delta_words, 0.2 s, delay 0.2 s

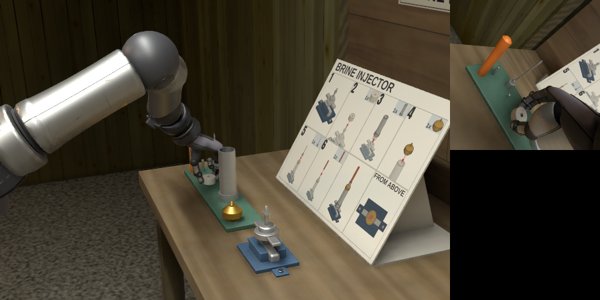R -55 505 1243, 0 100 0, 88 0 47, 21, tips 13 22 104, 20 55 105, 5 56 106, -8 34 53. Base. Camera 541, -1 34 94, 100 4 0

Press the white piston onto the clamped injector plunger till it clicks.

R right 3 up 87 near 9 close 15t501509498i499495499m500494498r500500498 B500500500
